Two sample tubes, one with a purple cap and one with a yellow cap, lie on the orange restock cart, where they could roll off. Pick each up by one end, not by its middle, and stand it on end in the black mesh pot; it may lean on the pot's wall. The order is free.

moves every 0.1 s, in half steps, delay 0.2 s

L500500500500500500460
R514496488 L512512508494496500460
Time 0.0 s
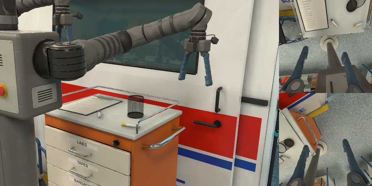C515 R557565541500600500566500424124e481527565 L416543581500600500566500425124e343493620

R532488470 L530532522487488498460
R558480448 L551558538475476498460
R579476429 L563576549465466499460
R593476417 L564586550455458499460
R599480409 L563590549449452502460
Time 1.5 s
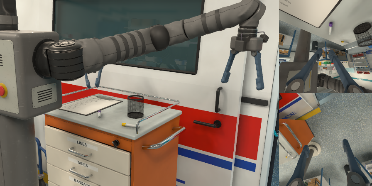C515 R592560507500600500566500425124e518521534 L444587601510566425599487502025e356542629

L526594506478488511500
L517576498490494506500
L512552495
L505528496
L502512499
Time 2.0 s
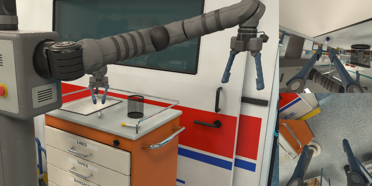C515 R592560507500600500566500424124e518521534 L450605603512550414599500514025e369558623

hold
hold
L500502500
L500514497
L501528492
L501536489
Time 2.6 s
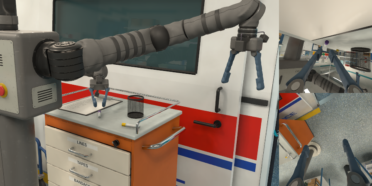C515 R592560507500600500566500424124e518521534 L451609603512550414599500514025e370559622

L501536489
L502530490
L502524493
hold
hold
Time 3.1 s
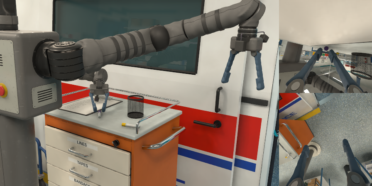C515 R592560507500600500566500424124e518521534 L451616601512550414599500514025e370563621

L500502500
L500500500500500500484
L500500500
L500502500
hold
hold
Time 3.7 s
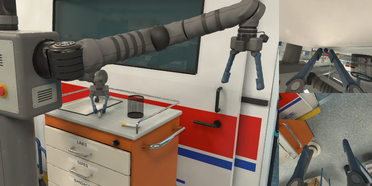C515 R592560507500600500566500424124e518521534 L451617601512550414599500514018e371564620

hold
L502476499505500496500
L504450499512502492500
L514418501528508481500
L523402502543516471500
L533400501555524463500
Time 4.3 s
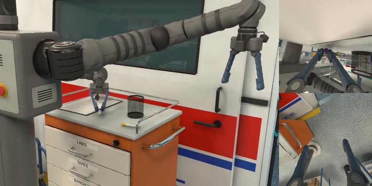C515 R592560507500600500566500424124e518521534 L452612600513553416599497514013e369562621

L541404502563528459500
L548414501567534461500
L554422501569538464500
L560430499572540470500
L564436500573542474500
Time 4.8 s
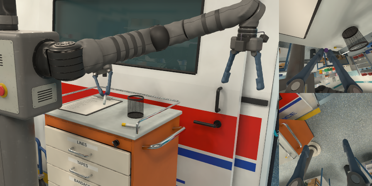C515 R592560507500600500566500424124e518521534 L458595601517576437596472492013e365546626

L568442499574546478500
L574446500573548484500
L581450499573550490500
L588454498573548495500
L598462497571548500500
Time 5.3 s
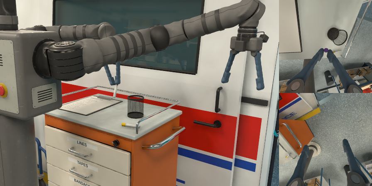C515 R592560507500600500566500424124e518521534 L473581600520596481578472444013e375525622

L605470496565544502500
L598488494552534505500
L583504495535524504500
L554510495520512501500e553508451
L528508499510506499500e524512479
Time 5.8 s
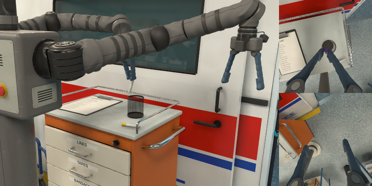C515 R592560507500600500566500424124e518521534 L493574599519596518556505417013e396510604

hold
hold
hold
hold
L500518500
L500538500
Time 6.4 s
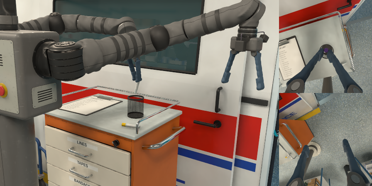C515 R592560507500600500566500424124e518521534 L498576599520595524552511415013e403511598

L500564500
L500580500
L500592500
L500592500
L500582500
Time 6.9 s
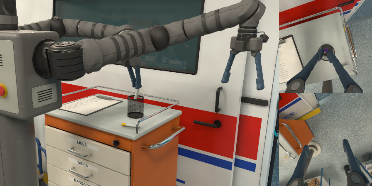C515 R592560507500600500566500424124e518521534 L498586599520595524552511415013e403515599

L500566500
L500546500
L500532500502500499510
L500518500502500499507
L499512498
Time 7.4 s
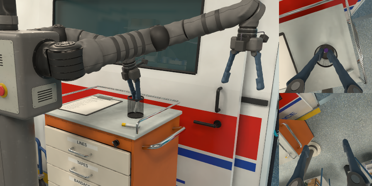C515 R592560507500600500566500424124e518521534 L498600599520595524552510415013e405524601

hold
L500502500
hold
hold
hold
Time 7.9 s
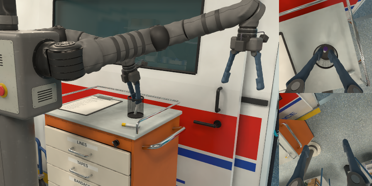C515 R592560507500600500566500424124e518521534 L498602599520595525552511415020e405525601

hold
L500476500
L499450496499502498512e493478504
L490426479496512495500
L482424458492524488500
L470452431490544479500
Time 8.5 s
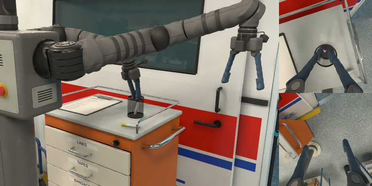C515 R592560507500600500566500424124e518521534 L498599599521595524552511415020e404524601

L463486411489560469500
L460518402490570461500
L462532401491574455500e396588579
L465542401492572451500e400608568
L466548402495570449500
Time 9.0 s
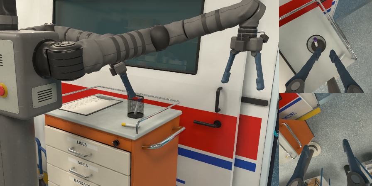C515 R592560507500600500566500424124e518521534 L491592584543590507520498402032e390523613

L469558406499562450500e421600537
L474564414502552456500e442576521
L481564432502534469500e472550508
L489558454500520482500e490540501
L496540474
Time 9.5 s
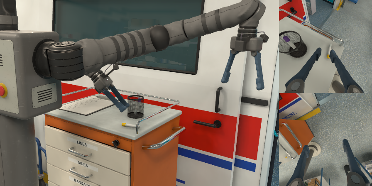C515 R592560507500600500566500424124e518521534 L485602566567572482477498403032e373543624

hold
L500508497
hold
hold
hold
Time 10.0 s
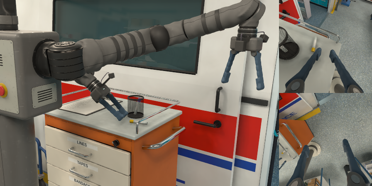C515 R592560507500600500566500424124e518521534 L484609560571567476468500405032e372548624

L510484518500498500500
L523472536e508454501
L537476555500496500500e516438500
L544494563501496502500e522438495
L540514555501496502500e526454491
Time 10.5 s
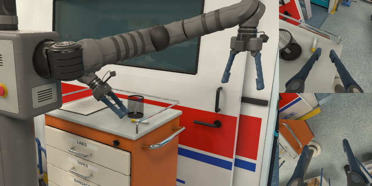C515 R592560507500600500566500424124e518521534 L486607564571567477469500405032e372546624

L531522542500496500500e522476492
L518520524e513492494
Le506500498
hold
hold
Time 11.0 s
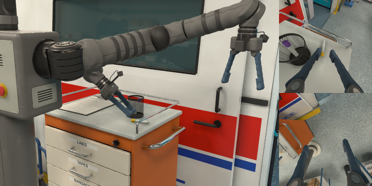C515 R592560507500600500566500424124e518521534 L493609573571567478471500404032e376537622

hold
L505504503
L510510505
L514520507
L512526505
L513532502
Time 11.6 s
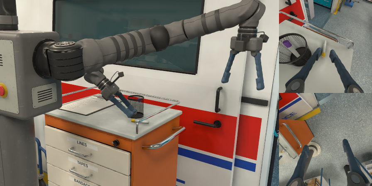C515 R592560507500600500566500424124e518521534 L494610573571567479472500404032e377538622

L511532501
L508528501
L506520500
hold
hold
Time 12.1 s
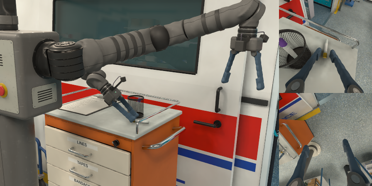C515 R592560507500600500566500424124e518521534 L496616574571567479472500404032e379542621

hold
L500500500500500500477
hold
hold
L500502500
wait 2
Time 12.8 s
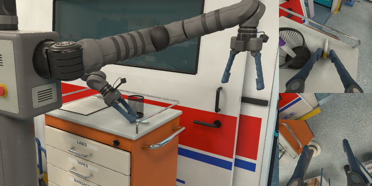C515 R592560507500600500566500424124e518521534 L496617574571567479472500404019e380543620

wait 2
L484486490494496505500
L470468481485490510500
L463440479467476520500
L465422480451464532500e482450510
L472414489439452542500e488448505
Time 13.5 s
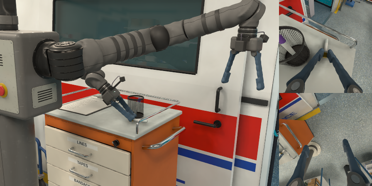C515 R592560507500600500566500424124e518521534 L494615572570568478475494403013e379542621

L480414496434446549500
L488416505434442555500
L494420511435440556500
L499426517439438558500
L503430521443436560500
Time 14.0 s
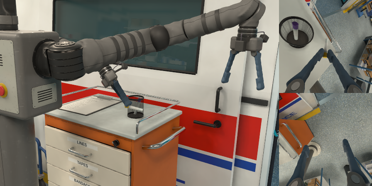C515 R592560507500600500566500424124e518521534 L489598572556577470518453413013e377532622

L508432528447434561500
L510434533451432563500
L514438541457430563500
L518440548461432565500
L523448557467434563500
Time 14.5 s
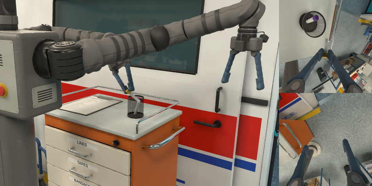C515 R592560507500600500566500424124e518521534 L490584577536584460574448457013e383524618

L526456564473440560500
L529474565481448551500
L528494563486460539500
L521506545492474525500
L512508526
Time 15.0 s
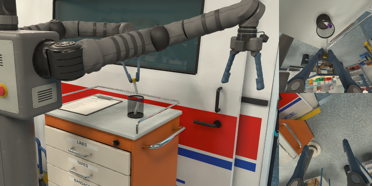C515 R592560507500600500566500424124e518521534 L495574589517587453598482503013e400519604

hold
L501502504
hold
hold
L498518501
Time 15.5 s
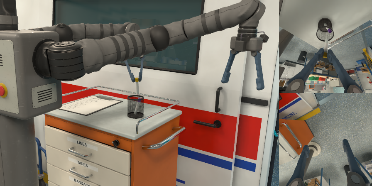C515 R592560507500600500566500424124e518521534 L497575593514587453599490512013e411523593

L498538501502500499500
L497562500
L497578500
L498588501
L500590500
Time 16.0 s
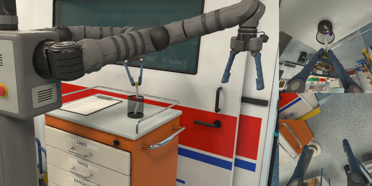C515 R592560507500600500566500424124e518521534 L497582593515587453599490511013e409525595

L500580500
L500564500
L501546502
L500532500501500502510
L500518500501500502507
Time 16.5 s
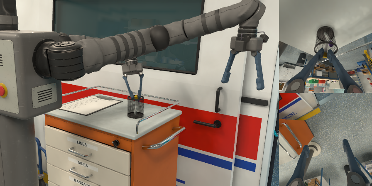C515 R592560507500600500566500424124e518521534 L497598593515587453599489511013e408533597

L500510500
L500506500
hold
hold
hold
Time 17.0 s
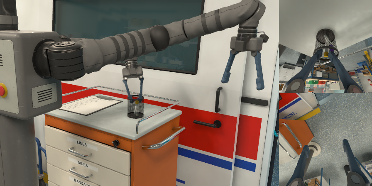C515 R592560507500600500566500424124e518521534 L497602594514587454599490511023e409536597

hold
hold
L500480500
L500458500
L500428500
L496406498500500500540
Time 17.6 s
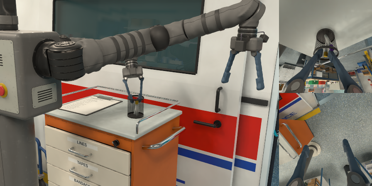C515 R592560507500600500566500424124e518521534 L497601593514587454599490511020e409536597

L488386495500500500540
L477378488500500500540
L466384485499500498540
L463402482499500498540
L471434485498500501540
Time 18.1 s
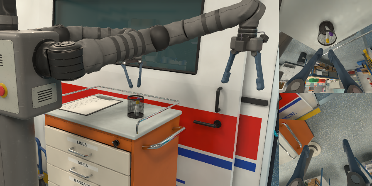C515 R592560507500600500566500424124e518521534 L495580593515588454599490512023e406524599

L485466492498500501540
L495490497498500501540
L497500500500500500540
L498500501500500500540
L500500500500500500525
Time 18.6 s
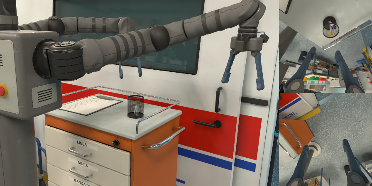C515 R592560507500600500566500424124e518521534 L490569590515587454599490512086e399515604

hold
hold
hold
hold
hold
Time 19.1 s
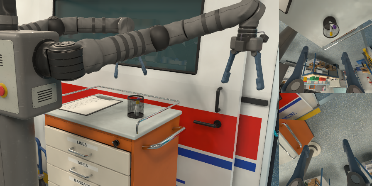C515 R592560507500600500566500424124e518521534 L490569591515588454599490512124e399515604

hold
hold
hold
hold
hold
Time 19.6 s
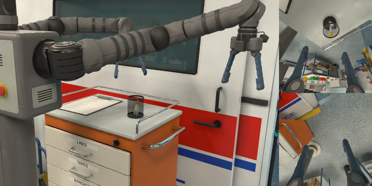C515 R592560507500600500566500424124e518521534 L490569591515587454599490512124e399515604

hold
hold
hold
hold
hold
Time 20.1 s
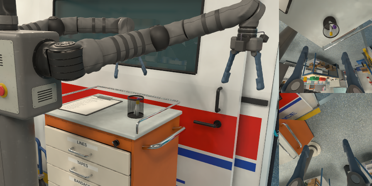C515 R592560507500600500566500424124e518521534 L490569591515587454599490512124e399515604

done
